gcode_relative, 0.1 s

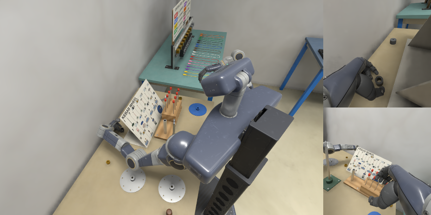R 332 -291 1082, 0 42 -91, 79 55 26, 50, tips 15 14 124, 21 80 125, 4 79 126, -12 80 122, -28 82 109. L 667 210 746, -14 -48 -87, -96 27 0, 24, tips 15 -20 124, 15 -74 126, 6 -43 74, -10 -40 66, -21 -39 60. Base. Camera -149 499 1753, 54 -46 -71, -67 -74 -4

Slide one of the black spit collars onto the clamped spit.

T1 G91 G1 X0.0 Y0.0 Z0.0 A0.0 B0.0 C0.0 S49.8
T2 G91 G1 X0.0 Y0.0 Z-2.9
